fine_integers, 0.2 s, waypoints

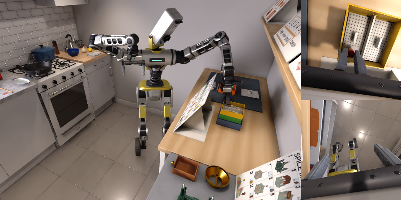R 364 -173 1185, 0 0 -100, 0 -100 0, 110. L 453 443 1011, 11 18 -98, 85 -52 0, 17. Base. Camera 1391 -141 1632, -84 6 -53, 7 100 0
36448,-17304,118463,-31404,-4,-12,11000,45334,44309,101077,-26421,-14740,-2732,1652,0,0,0

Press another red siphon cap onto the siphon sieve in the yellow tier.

36439,-17294,118477,-31405,-9,-13,11000,45315,44266,101024,-26453,-14734,-2747,0,2,0,-6
